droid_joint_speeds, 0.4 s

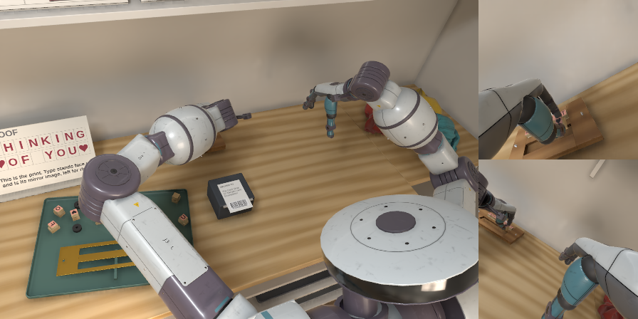R joints 108 55 -40 117 -116 102 -135, 720 -282 246, 0 0 -100, 100 0 0, 119, tips 21 -14 152, 30 130 154, 6 130 155. L joints 138 27 -107 90 54 -64 81, 931 28 78, 16 0 -99, -98 -8 -16, 4, tips 21 -40 153, 24 -73 155, 9 -55 79. Torso joints 272. Base. Camera -13 418 1018, 60 -35 -72, -39 -91 12

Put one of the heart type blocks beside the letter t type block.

[0.00, 0.00, 0.00, 0.00, 0.00, 0.00, 0.00, 0.00, 0.000, 0.000, 0.000, 0.000, 0.000, 0.000, 0.000, 0.000, 0.000, -0.04, 0.00, -0.01, 0.00, -0.05, -0.01, 0.05, 1.00, 0.000, 0.000, 0.000, 0.000, 0.000, 0.000, 0.000, 0.000, 0.000, 0.000, 0.000, 0.000, 0.000]
